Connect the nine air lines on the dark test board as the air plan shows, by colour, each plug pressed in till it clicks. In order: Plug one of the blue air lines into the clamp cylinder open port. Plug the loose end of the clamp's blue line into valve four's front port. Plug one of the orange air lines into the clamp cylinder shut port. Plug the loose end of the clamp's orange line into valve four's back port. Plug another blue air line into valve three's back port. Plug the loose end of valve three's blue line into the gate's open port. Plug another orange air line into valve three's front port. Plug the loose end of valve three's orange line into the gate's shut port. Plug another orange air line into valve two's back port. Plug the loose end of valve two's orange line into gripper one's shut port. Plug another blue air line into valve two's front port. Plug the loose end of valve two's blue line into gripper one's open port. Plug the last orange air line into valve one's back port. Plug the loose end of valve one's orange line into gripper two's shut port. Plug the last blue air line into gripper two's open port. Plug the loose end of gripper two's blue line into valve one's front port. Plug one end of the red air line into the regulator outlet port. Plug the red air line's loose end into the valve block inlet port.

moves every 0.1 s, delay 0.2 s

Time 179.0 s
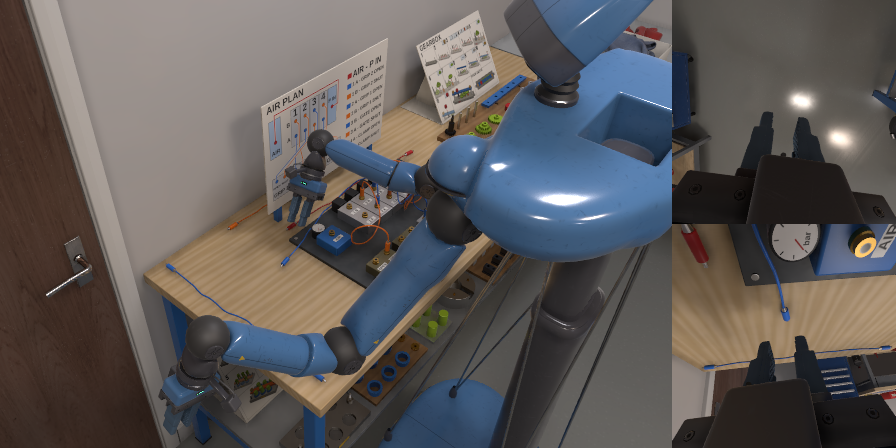C542 R479800582471583452585499447024e570760580 L429777412466593485564535569024e509768449

R488514477492498505500
R489519479494499504500
R490523482496500503500
R492525485497500502500
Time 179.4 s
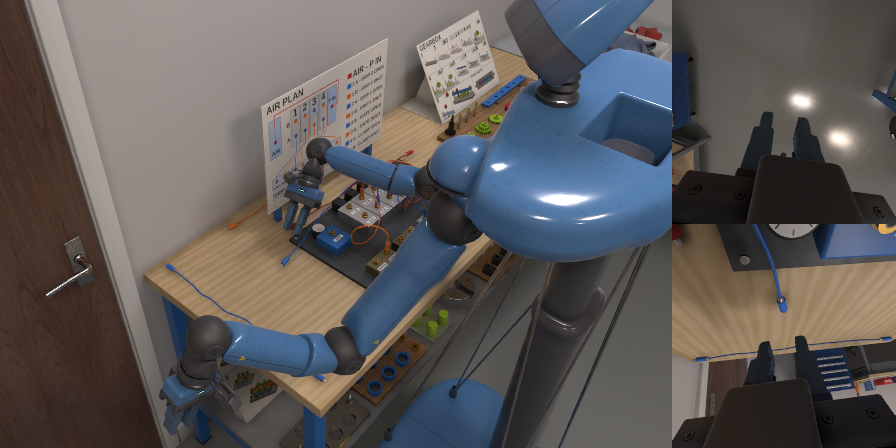C542 R476802577467577446585500448024e570760579 L429777412466593485564535569024e509768449

R494525488
R496524491
R497520494500500501500
R498517496
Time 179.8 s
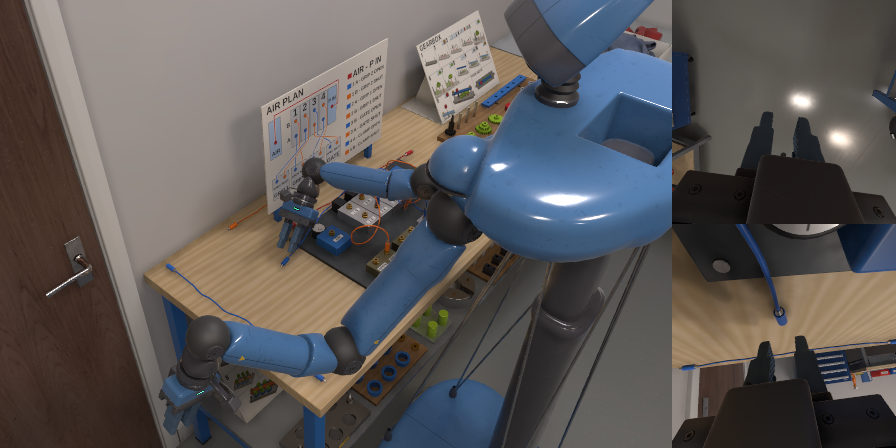C542 R472814569465573441586500449024e567758577 L429777412466593485564535569024e509768449

R499513498
R499508499
hold
hold
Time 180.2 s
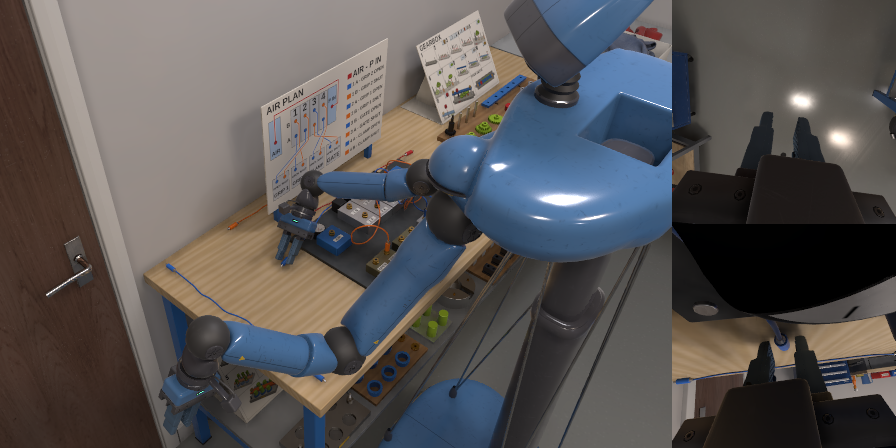C542 R471822567464572441586500449024e564755577 L429777412466593485564535569024e509768449

hold
R500503500500500499476
hold
hold
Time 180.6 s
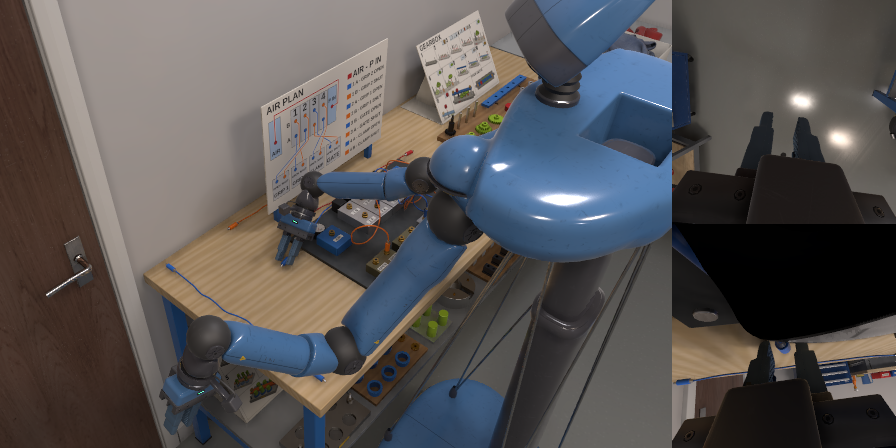C542 R471822567464572441586500449024e563754578 L429777412466593485564535569024e509768449

hold
hold
hold
hold
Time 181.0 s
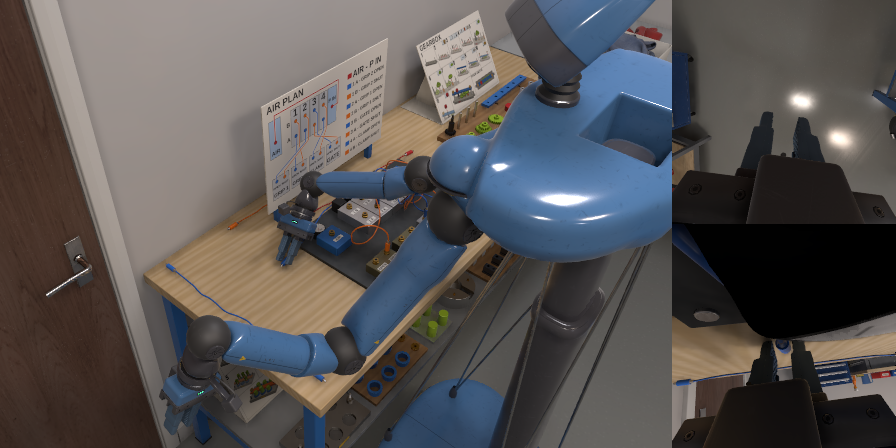C542 R471822567464572441586500449012e563753578 L430777412466593485564535569024e509768449

hold
R500488499501499501500
R501473500502498502500
R505463499506493505500
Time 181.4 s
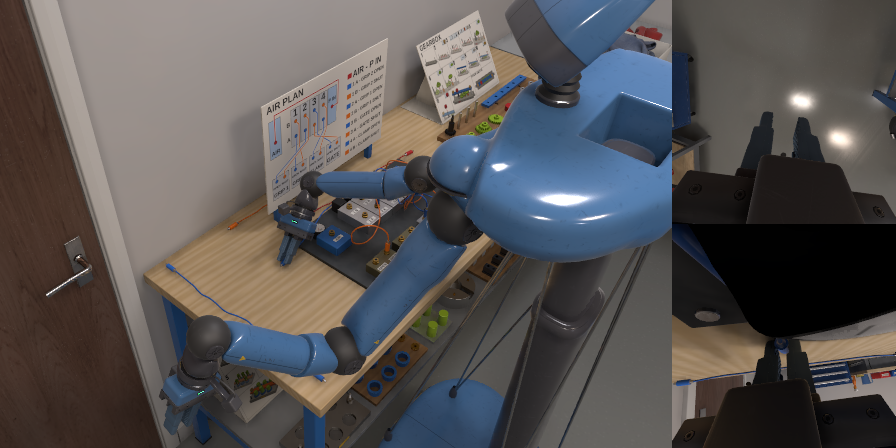C542 R470822567464572441586500449011e563753578 L430777412466593485564535569024e509768449

R511459497511488508500
R518460494516483511500
R524463491520479514500
R530466490523477516500
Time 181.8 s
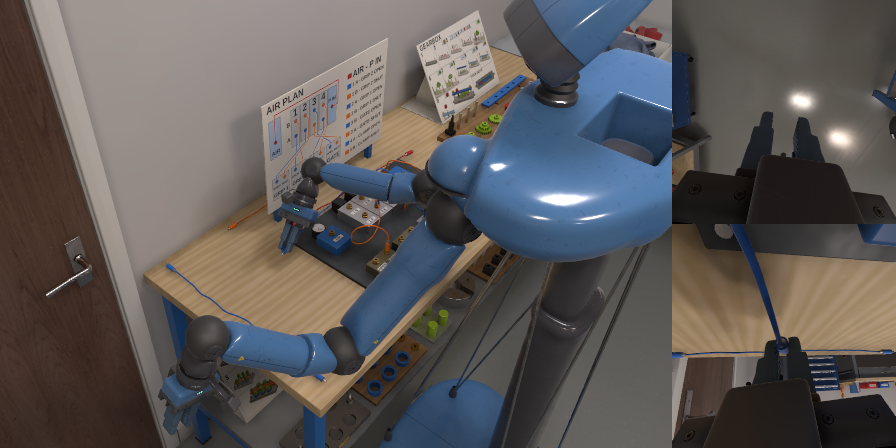C542 R472808566465575445590511458011e570762574 L429777412466593485564535569024e509768449

R535467491525477516500
R541466492527477516500
R548466493527477516500
R553468494527477516500
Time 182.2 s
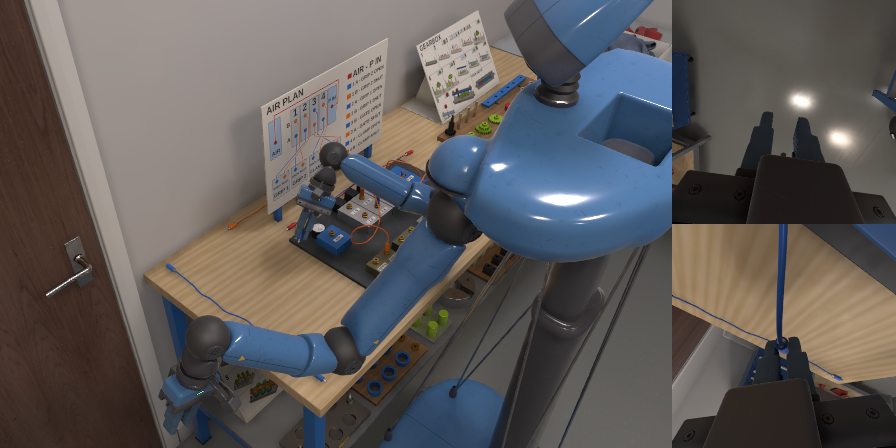C542 R483795563462582458592538491011e580772568 L429777412466593485564535569024e509768449

R556471496528477516500
R557476498528476514500
R555482500528475513500
R548490500530474511500
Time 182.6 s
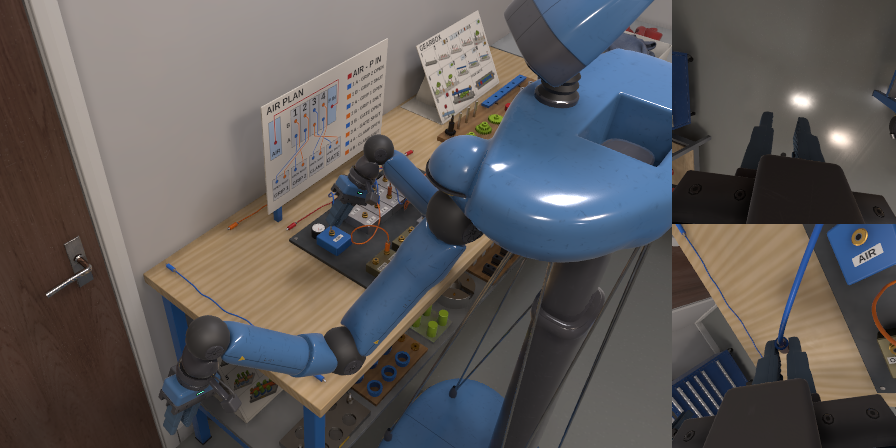C542 R507779560450585481572552546011e596781561 L429777412466593485564535569024e509768449

R540499498532476509500
R530509497532479507500
R520524497530483506500
R511536498524489506500
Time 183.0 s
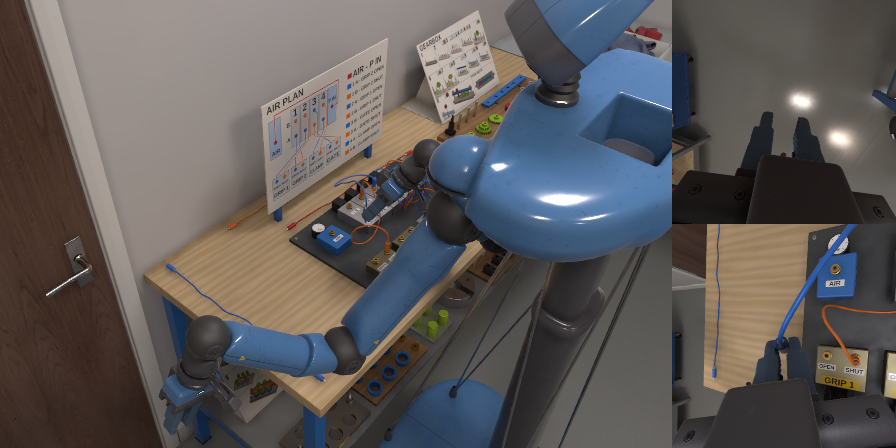C542 R526774559441580496543536583011e616787556 L429777412466593485564535569024e509768449

R507541500515494506500
R504541501506497504500
R503537501501499502500
R502532500500500501500
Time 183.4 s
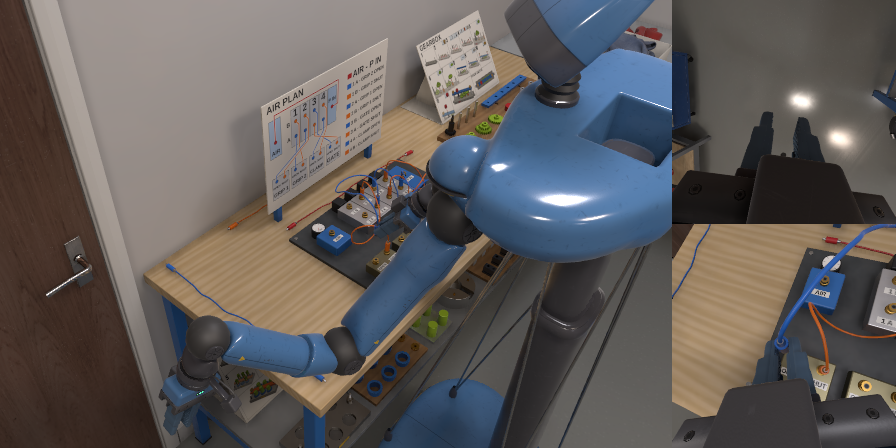C542 R534788558432572514521500598011e641788556 L429777412466593485564535569024e509768449

R502526499
R502518499
R502508500
hold
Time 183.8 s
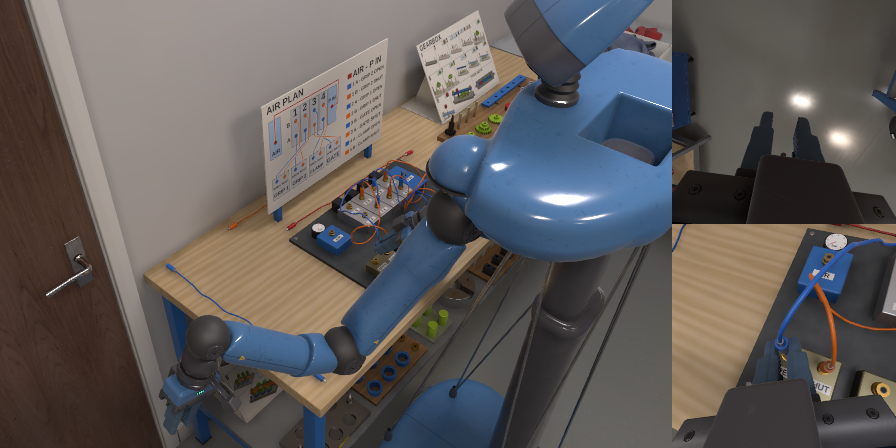C542 R535802558431571515520499598011e651786557 L429777412466593485564535569024e509768449

hold
R500500500
hold
R500501500
R499504500499499501500
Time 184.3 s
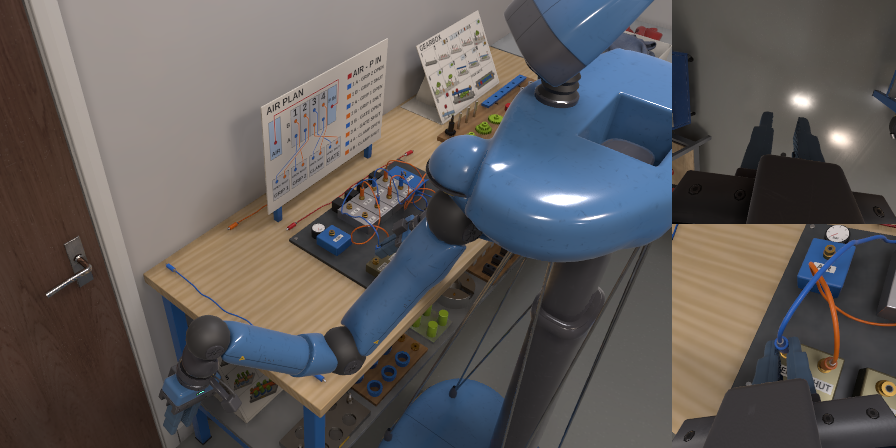C542 R536804558431571514520499598011e652786557 L429777412466593485564535569024e509768449

R499507500
R500508501
R501507501
R501507500
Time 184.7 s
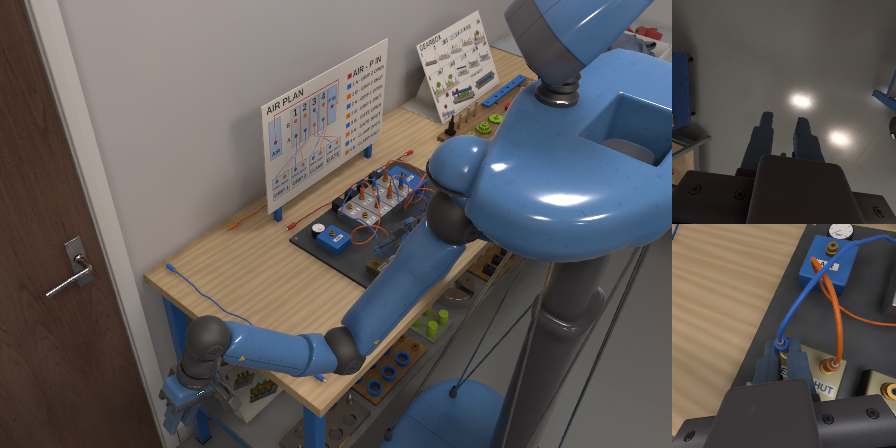C542 R535806558430570513519500598011e653786557 L429777412466593485564535569024e509768449

R500506500
hold
hold
hold
